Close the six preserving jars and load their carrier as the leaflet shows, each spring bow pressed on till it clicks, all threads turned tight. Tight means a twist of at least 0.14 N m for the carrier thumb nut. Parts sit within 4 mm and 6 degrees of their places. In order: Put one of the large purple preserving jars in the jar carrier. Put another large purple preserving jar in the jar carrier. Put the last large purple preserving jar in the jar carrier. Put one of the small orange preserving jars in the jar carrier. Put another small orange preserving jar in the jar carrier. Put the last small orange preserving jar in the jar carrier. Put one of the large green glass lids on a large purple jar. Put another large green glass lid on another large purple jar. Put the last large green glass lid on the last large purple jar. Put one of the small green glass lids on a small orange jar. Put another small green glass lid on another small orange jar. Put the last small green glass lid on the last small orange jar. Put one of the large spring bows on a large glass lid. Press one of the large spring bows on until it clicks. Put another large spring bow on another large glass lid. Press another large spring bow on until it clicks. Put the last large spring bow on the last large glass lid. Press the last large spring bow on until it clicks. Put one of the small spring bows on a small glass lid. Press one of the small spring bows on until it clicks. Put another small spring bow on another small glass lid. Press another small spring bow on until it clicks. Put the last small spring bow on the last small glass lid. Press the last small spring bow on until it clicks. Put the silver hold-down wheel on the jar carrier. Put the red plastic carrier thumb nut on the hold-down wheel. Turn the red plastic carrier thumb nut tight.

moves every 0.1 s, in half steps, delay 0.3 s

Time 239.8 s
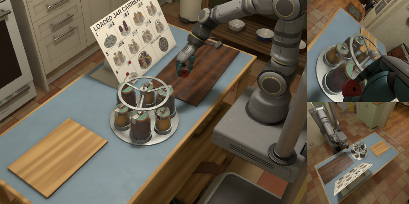C543 R531710514501600501416501445016t513519604i513557605m505538553e602624486

R374498435500500502500
R391504444
R417514458
R447520474
R473516488
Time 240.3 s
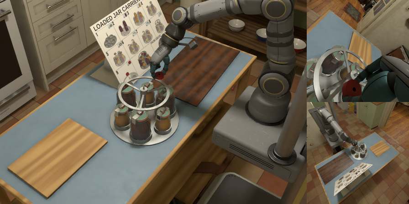C543 R507704501501600500416501445016t513519604i513557605m505538553e592625489

hold
hold
hold
hold
R500502502
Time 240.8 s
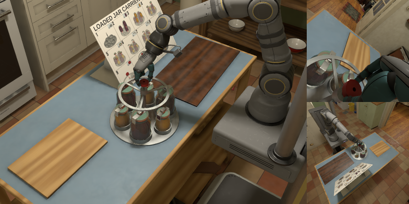C543 R496706495501600500416501445016t513519604i513557605m505538553e584628490

R500504502
R500506502
R500506502
R500508502
R500510502
R502516502
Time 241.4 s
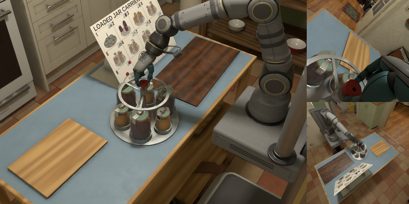C543 R496707495500600500416500445016t513519604i513557605m505538553e584628490

R502518502
R502514500t502517495
R500508502
hold
hold
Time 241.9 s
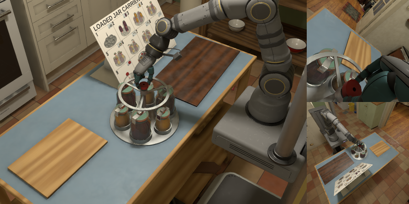C543 R496710495500600500416501445016t513519604i513558605m505538553e583628491

hold
R502500502500512500500
R502500502500530500500
R502502502500560500500
R502502502500588500500
R502502502500598500500
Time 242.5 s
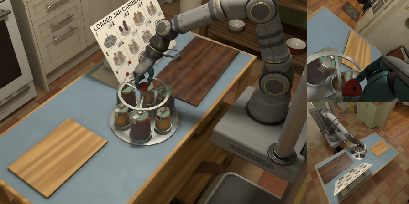C543 R496710495500600500415500447015t513520604i513558605m505538553e583629491

R502500502500596502500
R500500502500586502500t503515496
R500500500500582502500
R500502500500582502500
R500502500500586502500
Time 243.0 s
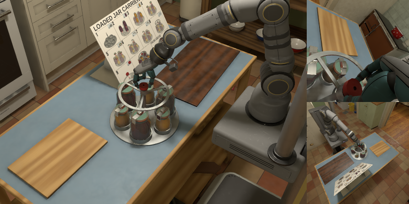C543 R496710495501600500400501500015t513520604i513559605m505538553e589626486

R500500502502592500500e480508459
R500500502502606500500
R500500502502620500500
R500500502502632500500
R500500502504638501500
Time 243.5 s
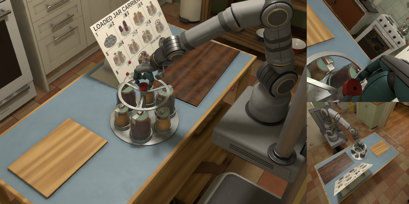C543 R496710495501600499412501548015t513520604i513559605m505538553e589626480

R500500502502640500500
R500500502502640498500
R500500500500640498500
R500500500500640498500
R500502500500640500500
